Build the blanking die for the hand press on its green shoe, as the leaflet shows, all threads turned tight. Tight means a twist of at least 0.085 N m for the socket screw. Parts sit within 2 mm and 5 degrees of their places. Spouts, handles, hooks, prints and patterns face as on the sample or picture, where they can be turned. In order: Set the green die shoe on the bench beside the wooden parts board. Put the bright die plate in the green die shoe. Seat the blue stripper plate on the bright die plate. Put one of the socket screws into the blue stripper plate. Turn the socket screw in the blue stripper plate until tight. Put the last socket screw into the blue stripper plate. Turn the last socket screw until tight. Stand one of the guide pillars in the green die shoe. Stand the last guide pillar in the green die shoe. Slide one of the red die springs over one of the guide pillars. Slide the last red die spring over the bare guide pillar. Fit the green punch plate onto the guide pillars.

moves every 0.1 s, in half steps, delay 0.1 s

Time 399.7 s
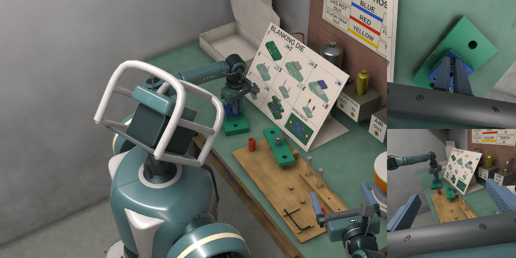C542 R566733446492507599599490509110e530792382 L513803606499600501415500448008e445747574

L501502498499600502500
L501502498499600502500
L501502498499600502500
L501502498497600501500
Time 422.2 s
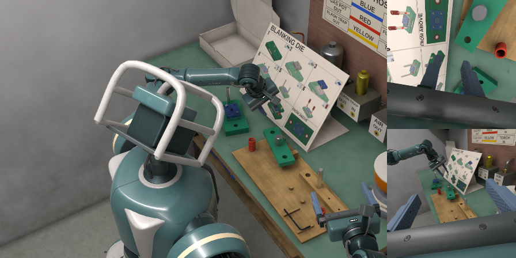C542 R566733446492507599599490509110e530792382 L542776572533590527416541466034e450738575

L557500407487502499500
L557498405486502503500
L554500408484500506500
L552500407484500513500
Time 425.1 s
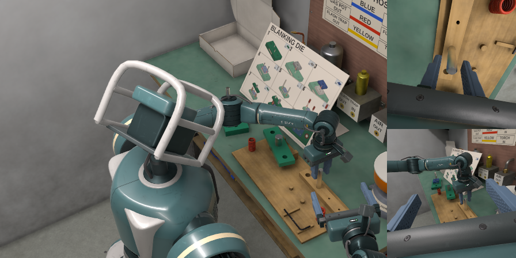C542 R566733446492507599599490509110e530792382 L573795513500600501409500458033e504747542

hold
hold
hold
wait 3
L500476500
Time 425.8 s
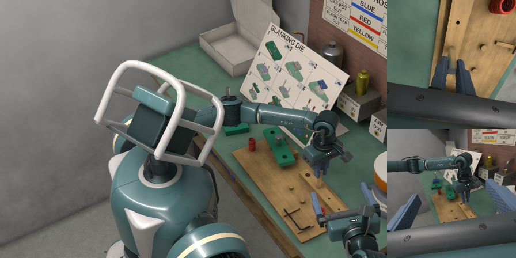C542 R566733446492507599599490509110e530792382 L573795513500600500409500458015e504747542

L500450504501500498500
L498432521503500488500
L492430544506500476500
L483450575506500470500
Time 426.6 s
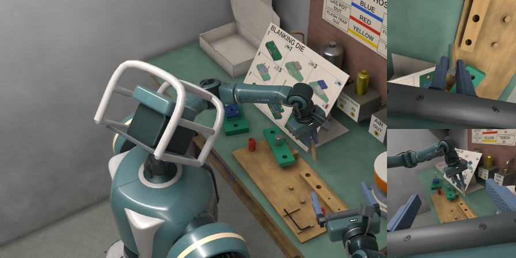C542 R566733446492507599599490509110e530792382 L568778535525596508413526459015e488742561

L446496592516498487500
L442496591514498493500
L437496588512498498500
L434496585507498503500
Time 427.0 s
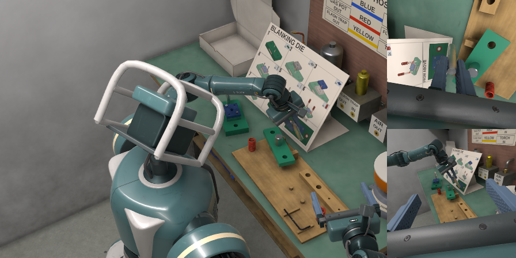C542 R566733446492507599599490509110e530792382 L557778556535592519417539461015e468741571

L430498583504498510500
L426500582499498517500
L424498577496498520500
L419498570491498522500
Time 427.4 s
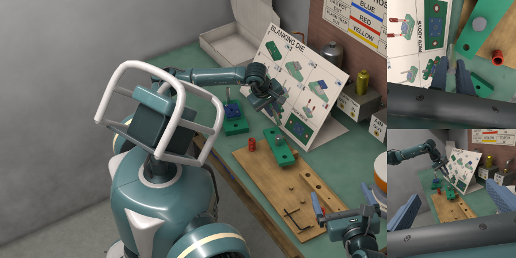C542 R566733446492507599599490509110e530792382 L541777575528593522415535461015e453738575

L412500565488498523500
L415510553486498522500
L421522543483498519500
L437534532482500516500
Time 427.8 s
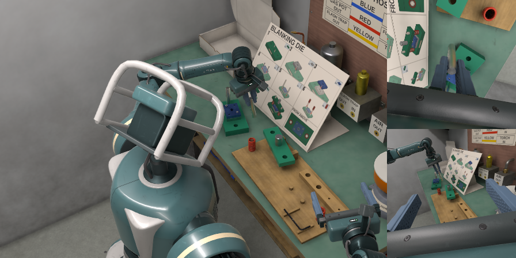C542 R566733446492507599599490509110e530792382 L523778589511598514411516458015e443735575

L454538522486500513500
L468536515489500511500
L478528510491500507500
L490516504
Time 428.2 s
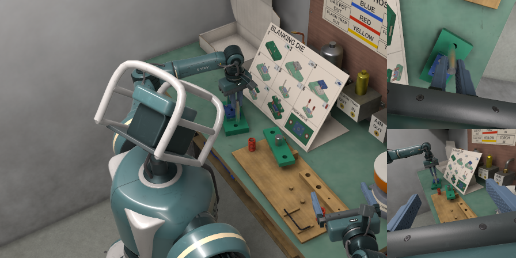C542 R566733446492507599599490509110e530792382 L512786595501600503410502457015e438736575

hold
hold
L500498500
hold
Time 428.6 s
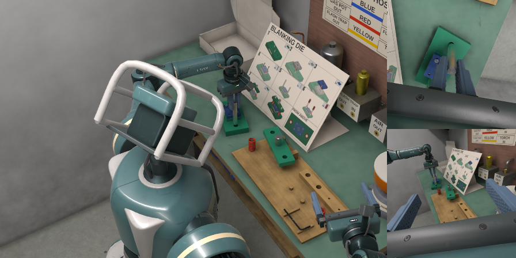C542 R566733446492507599599490509110e530792382 L510788596500600500410500457015e438736575

L500502500
L502506501
L504508502
L502508501
L500510500
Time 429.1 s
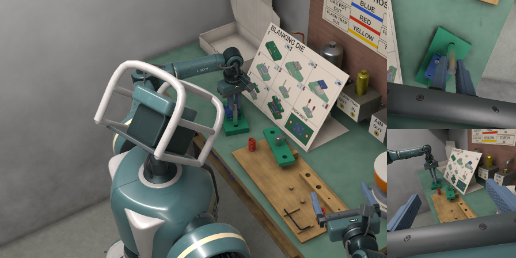C542 R566733446492507599599490509110e530792382 L511789596500600500410500457015e439736575

L500512500
L498514499
L498518499499500502500
L498520499
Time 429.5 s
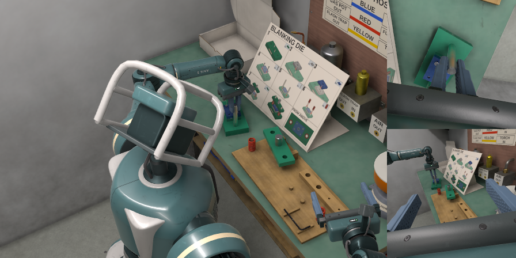C542 R566733446492507599599490509110e530792382 L511792596500600501410500457015e439737575

hold
hold
L497528501
L496538500
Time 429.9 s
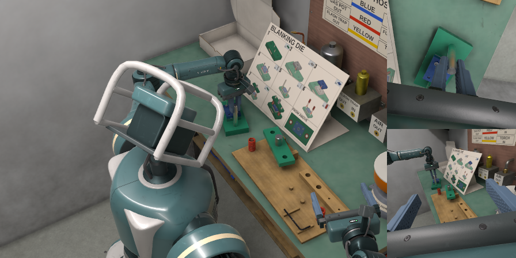C542 R566733445492507599599490509110e530792382 L511792596499600501410500457015e439737575

L496544500498500504500
L496550498
L496554498
L494552498
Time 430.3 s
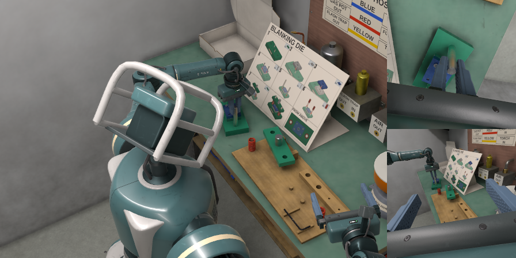C542 R565733445492507599599490509110e530792382 L511794596499600501410500456015e439738575

L494552500498502506500
L492554499
L492552499
hold
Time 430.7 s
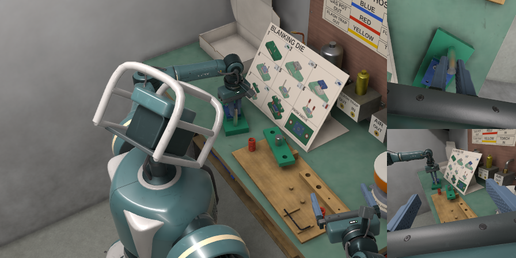C542 R565733445492507599599490509110e530792382 L511796596500600501410500457015e439738575

hold
L496526498498500504500
L500506500500500500515
L500502500
L500498500
hold
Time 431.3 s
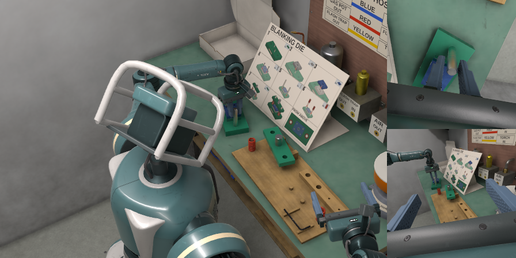C542 R566733446492507599599490509110e530792382 L511796596500600501410500457028e438738575

hold
hold
L500474500
L501452498501498498514
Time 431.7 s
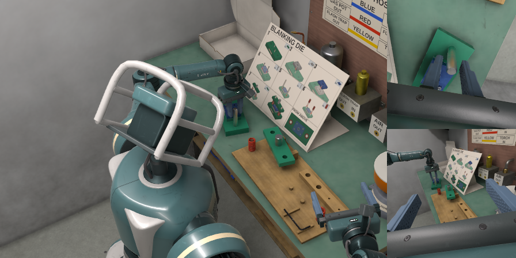C542 R566733446492507599599490509110e530792382 L510795596499600501410500457030e438738575

L504456491500486494500
L509470484500472489500
L511486479501468487500
L513498473501466487500
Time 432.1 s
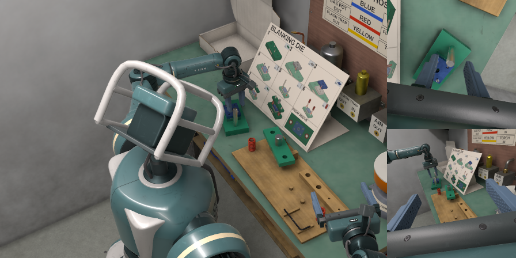C542 R566733446492507599599490509110e530792382 L512786593506600502417506444044e436736575

L514504471499466487500
L514506471498466484500
L514506471498466484500
L514506471495468485500
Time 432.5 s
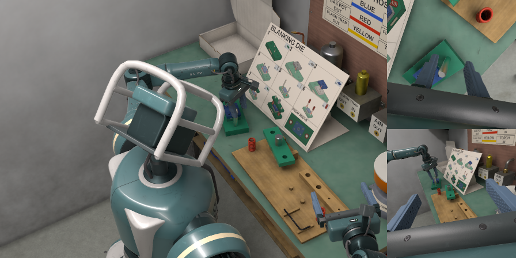C542 R566733446492507599599490509110e530792382 L515787587516599504435514425044e432735575

L513506473494468484500
L513506473494466484500
L514506471494466484500
L514506471494468484500
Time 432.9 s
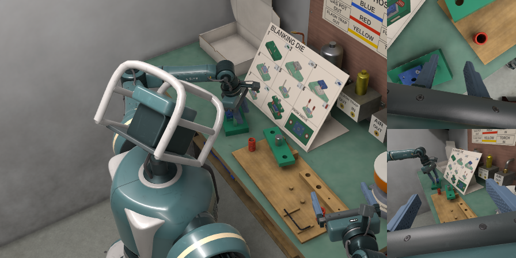C542 R566733446492507599599490509110e530792382 L518788581526596506459516411044e429734574

L512506471491468485500
L512506472491468485500
L513506473492468484500
L513508473490468483500
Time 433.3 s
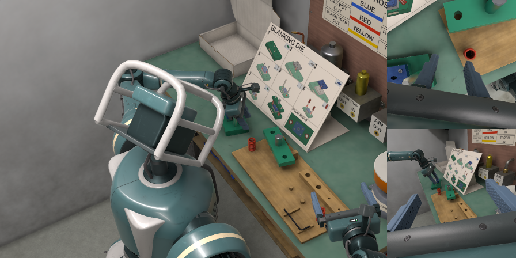C542 R566733446492507599599490509110e530792382 L521790575536593508484514402044e427734574

L513510473487470484500
L513510473487470484500
L512514477487470484500
L509514480487474484500
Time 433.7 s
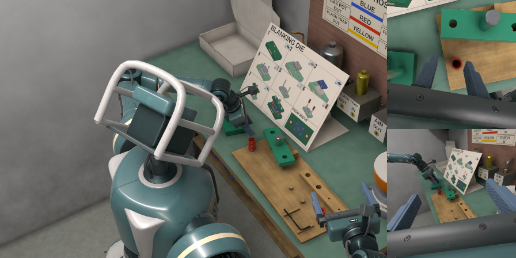C542 R566733446492507599599490509110e530792382 L524792569546588509508506401044e425734573

L505510489493484491500
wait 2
L500500500
L500502500
L500516500
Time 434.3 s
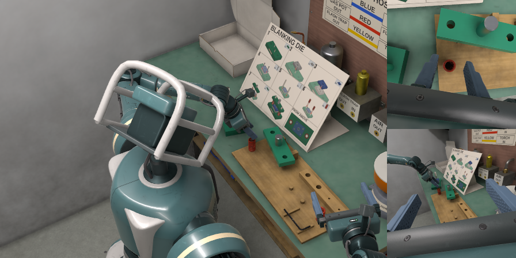C542 R566733446492507599599490509110e530792382 L525794567550586510518501402044e424734573

L500532500
L501540498
L501540498
L500532500
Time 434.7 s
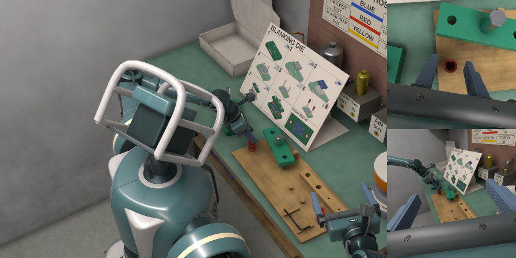C542 R566733446492507599599490509110e530792382 L525799566550586510518501402044e425736573

L500524500
L500514500
hold
hold
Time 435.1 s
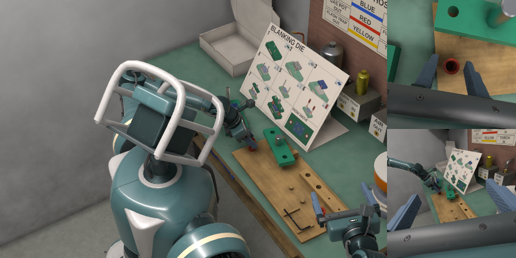C542 R566733446492507599599490509110e530792382 L525805566550586510518501402044e426738573

hold
L500500500500500500460
L500500500500500500460
L500500500500500500461
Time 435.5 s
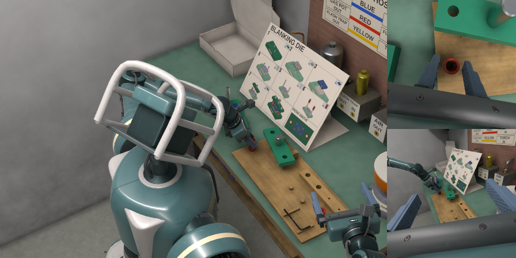C542 R566733446492507599599490509110e530792382 L525805566550586510518501402034e426738573

hold
hold
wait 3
L499476502499496502500
L498452506499490502500
